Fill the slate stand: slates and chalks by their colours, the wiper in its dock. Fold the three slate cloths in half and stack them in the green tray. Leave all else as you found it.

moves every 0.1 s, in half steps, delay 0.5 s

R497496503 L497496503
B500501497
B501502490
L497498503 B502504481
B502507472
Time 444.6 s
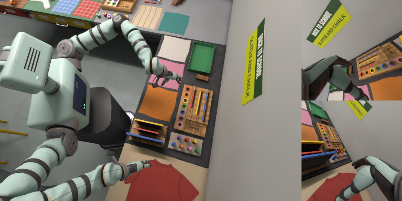C569 R473694234500600500599500514081t513490603i518589604m503590605e404596211 L516689341500600500401500486080t513510603i518411604m503411605e451638400

B503509462
R497496503 B504511453
B505513446
B505514440
B506515434
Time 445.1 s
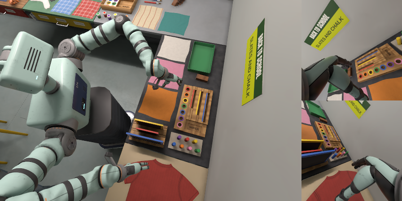C569 R469694230500600500600500509081t513490603i518589604m503590605e399596211 L518689335500600500400500492080t513510603i518411604m503411605e456638398

B506517428
B507518424
B507518423
B507518422
B507518421
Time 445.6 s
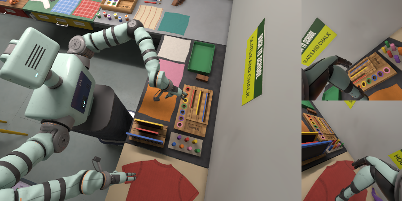C569 R451694220500600500599500487081t513490603i518589604m503590605e379596217 L521689313500600500401500513080t513510603i518411604m503411605e474638387

B507518422
B507518424
B507517428
B506516433
B505514439
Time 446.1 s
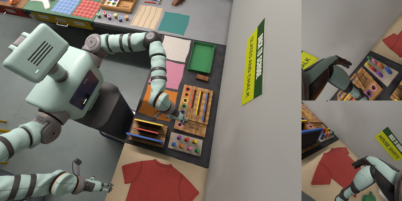C569 R424694213500600500591500458081t513490603i518589604m503590605e354596231 L518689281500600500409500542080t513510603i518411604m503411605e496638366

B505513445
B504511453
B503509461
B503507470
B502505480
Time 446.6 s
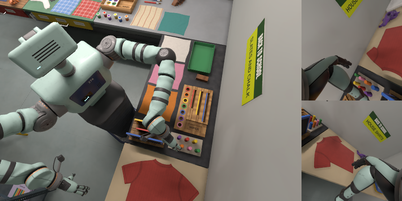C569 R399694214500600500576500435081t513490603i518589604m503590605e336596250 L508690254500600500424500565080t513510603i518411604m503411605e508638342

B501503490
hold
hold
hold
L495496507500504500500t500499500
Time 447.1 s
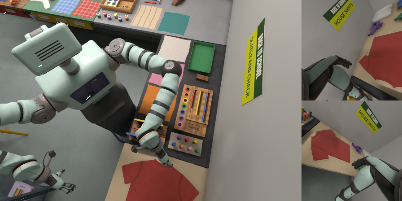C569 R387694217500600500567500426081t513490603i518589604m503590605e329596262 L500689242500600500433500574080t513510603i518411604m503411605e512638328

L493494511500508500500t500498501i500502501m500503500
L490492516500512500500t500493502i500504501
L485490523500518500500t500496501i500502501
L479488528498524501500t500497501i500502501
L475486532500528500500t500491501i500505501m500503500
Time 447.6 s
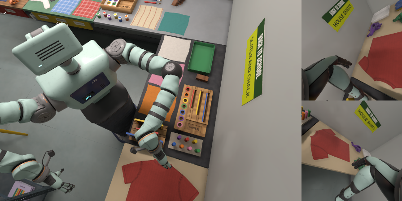C569 R386694217500600500566500425081t513490603i518589604m503590605e329596262 L499689241500600500435500576080t513510603i518411604m503411605e513638328

L472486535500532500500t500499500i500502500m500502500
L472486535500532500500t500497499i500505499m500505500
L473486536501532502500t500500499i500504499m500505500
L473486536501534502500t500496499i500505498m500507500
L471486537501534502500t500496500i500501499
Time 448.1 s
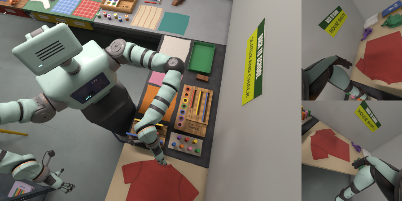C569 R386694217500600500567500425081t513490603i518589604m503590605e329596262 L494687247501600500450500587076t513504605i518416606m503414605e517637335

L470486536500532503500t500495500i500503500m500507500
L470486536500532503500t500495500i500506500
L472486535500534500500t500495500i500505500m500507500
L473486533500532500500t500495500i500505500
L475486532501530502500t500496500i500505500m500505500
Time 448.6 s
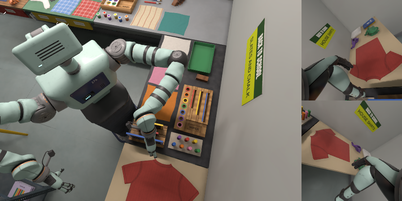C569 R386694217500600500567500425081t513490603i518589604m503590605e329596262 L487684257501600500480500598063t513498604i518424605m504422605e521638344

L478488527501524502500t500496500i500505500m500505500
L481490521501520502500t500496500i500505500m500505500
L487492516500514500500t500496500i500504500m500505500
L492494512500508500500t500496500
Lt500496500i500503500
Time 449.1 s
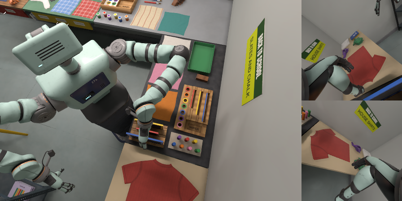C569 R386694217500600500567500425081t513490603i518589604m503590605e329596262 L479681266501600499511501599049t513492605i518431605m504430605e523638351

L498498504501502502500t500487498i500509499m500504499
Lt500499500i500501500m500501500
Li500498500m500499500
hold
Lm500499500
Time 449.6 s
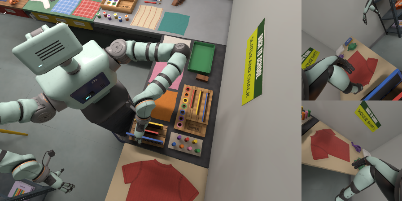C569 R386694217500600500567500425081t513490603i518589604m503590605e329596262 L476679269500600500522500598037t513486605i517436605m504436605e523639353

L498496504
L498494504
hold
hold
hold
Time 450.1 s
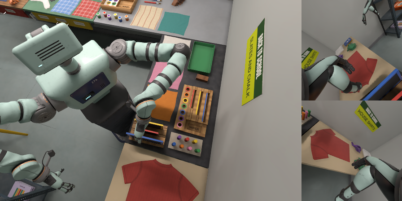C569 R386694217500600500566500425081t513490603i518589604m503590605e329596262 L476680269500600500522500597035t513485604i518437605m504436605e524639353

R500500503 L500500503
R500510503e496516495 L500512503e502512499
R498524501e497532497 L498526501e505528496
R500538500e496546495 L500538500e508542494
R503546500e491554489 L501546502e508548494
R503552500501500502500e497554484 L501548502e508548494
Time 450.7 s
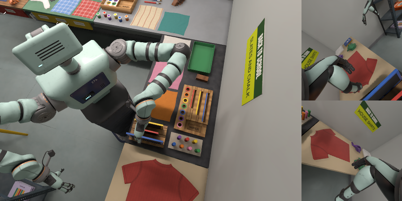C569 R386694217500600500567500425081t513490603i518589604m503590605e329596262 L476679269500600500522500597036t513485604i518437605m504436605e524639353

R503548500503500503500e510544487 L500540503500500500500e509544492
R502546499503500503500e517540489 L500536503e509540492
R502548499503500503500e517540486 L500536503e509540492
R503550497503500503500e517542483 L500536503e509542492
R505556496504500505500e517546477 L498538501e509542492
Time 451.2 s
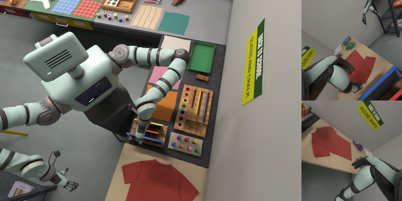C569 R387706217500600501567501425081t513490603i518589604m503590605e327609259 L476691269500600500522500597036t513485604i518437605m504436605e525650351

R503554497505500503500e520544480 L498538501e511542491
R503552497504500502500e519544482 L500536503e511542491
R504554499503500503500e517546477 L498534504e511542491
R504556499504500505500e519546476 L498534504e511540491
R503550497504500505500e525540484 L498530504e511538491
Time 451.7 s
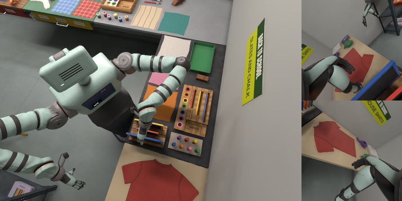C569 R388721216496600504566506425081t513490603i518589604m503590605e331621254 L476703269500600500522500597036t513485604i518437605m504436605e528661349

R502536499503500503500e533526501 L498520504e509532492
R501516502e522512505 L498504504
Re507504499
L497496505499500498500
hold
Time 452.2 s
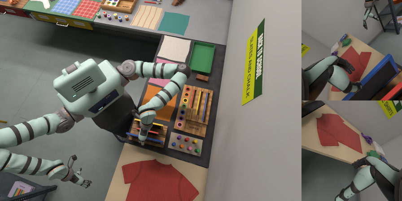C569 R389737214492599509566511426081t513490603i518589604m503590605e336633249 L476713269500600500522500597036t513485604i518437605m504436605e531672347

hold
L502508499t500499500i500501500m500501500
L502514499t500497500i500502500m500502500
L500520500t500493499i500504500
L498526501t500498500i500502500
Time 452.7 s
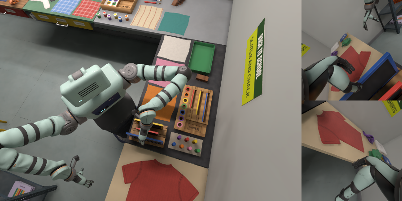C569 R389739214492599509566512426081t513490603i518589604m503590605e339634251 L476714270500600500522500598036t513485604i518437605m504436605e531674347

L500530503501500502500t500495500i500503500m500502500
L501528502t501488497i500508498m500505499
L500522500t500501500i501500500m500501500
L500514500t500493498i500505499m500503499
Lt499506502i500497501m500500501
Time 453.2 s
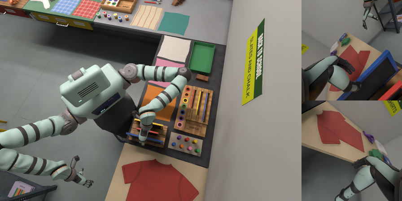C569 R389739214492599509566512426081t513490603i518589604m503590605e339634250 L476719269500600500522500597029t513481604i517440605m504438605e532677346

L498500501
hold
Lt500502500
L500498503t500496500i500502500m500503500
Lt500493500i500505500m500506500
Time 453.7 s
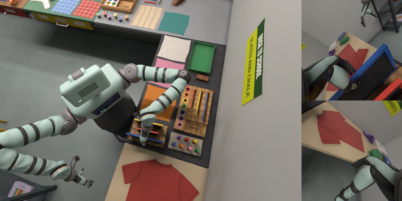C569 R389739214492599509566512426081t513490603i518589604m503590605e339634250 L476724269500600501522500597019t513475603i518444605m504442604e532680345

Lt500494500
Lt500494500i500505500m500506500
Lt500495500i500505500m500506500
Lt500495500i500505500m500506500
Lt500495500i500505500m500506500
Lt500499499i500505500m500501499
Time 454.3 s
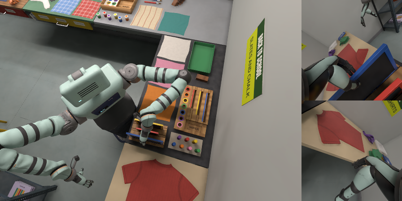C569 R389739214492599509566512426081t513490603i518589604m503590605e339634250 L476724269500600500522500597018t513476605i518444605m504445606e532680345

hold
Lt501487496i500506498m500505498
Lt502477491i499511495m500508497
Lt504470486i499516492m500511495
Lt503472487
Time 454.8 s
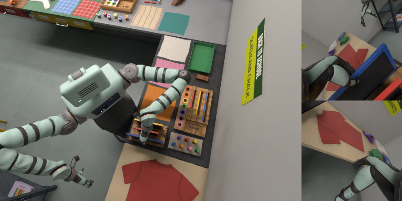C569 R389739214492599509566512426081t513490603i518589604m503590605e339634250 L476724269500600500522500597007t513471605i518451606m504451606e532680345

hold
L500498503500502500500
hold
hold
L498488501
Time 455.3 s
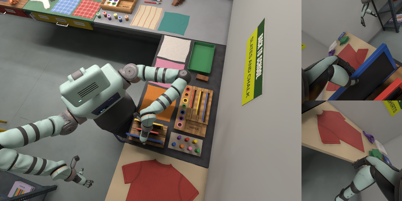C569 R389739214492599509566512426081t513490603i518589604m503590605e339634250 L476724269500600500522500598004t513469605i521453605m503452605e532680345

L498480501
L497474503t502471486i493515492
L498470504497500500500
L500466503
L500464503i501514494m502510495
